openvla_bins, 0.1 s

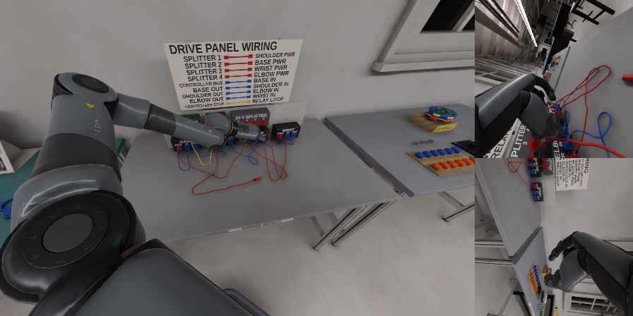R 577 136 312, 68 20 70, -33 -78 54, 17, tips 16 23 123, 26 69 125, 6 44 75, -13 40 67. L 82 -77 732, 35 23 91, -94 10 33, 16, tips 17 -24 108, 26 -68 109, 6 -44 75, -13 -40 66. Base. Head 30 44. Camera 597, 0 -72 -70

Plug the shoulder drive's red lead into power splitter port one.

128 128 128 128 128 128 44 128 128 128 128 128 128 128 128 128 128 128 128 129 130 128 125 130 132 42 128 128 128 128 128 128 128 128 128 128 128 128 128 128 128 128 128
